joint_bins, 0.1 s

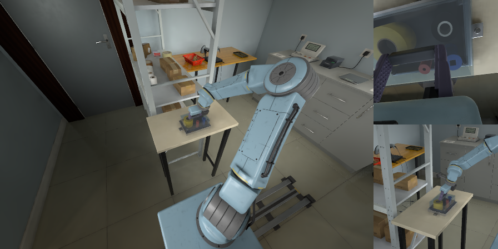R joints 65 39 61 115 -66 40 -161, 538 -163 82, 34 0 -94, 0 -100 0, 59. Torso joints 471. Camera 14 152 610, 64 -28 -71, -40 -92 0

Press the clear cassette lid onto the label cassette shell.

126 129 126 129 126 126 130 174 128
